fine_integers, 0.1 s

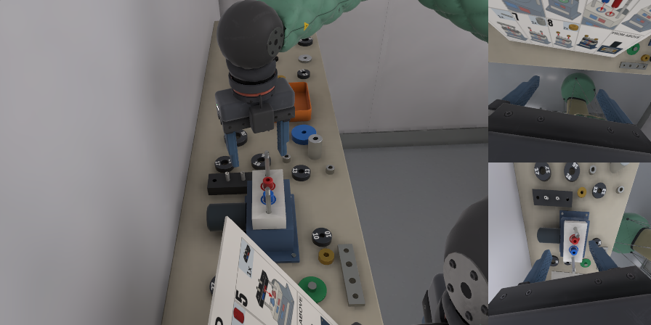R 765 -111 175, 0 0 -100, -91 -42 0, 71. L 553 263 233, 0 0 -100, 0 -100 0, 110. Camera 666 402 633, 18 -72 -67, -98 -17 -8
76541,-11123,17532,26442,-16910,45,7126,55279,26348,23317,-31401,-10,34,11000

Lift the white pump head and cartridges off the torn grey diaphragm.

75330,-9700,14246,24403,-19704,34,7126,55253,26402,23316,-31395,-15,14,11000
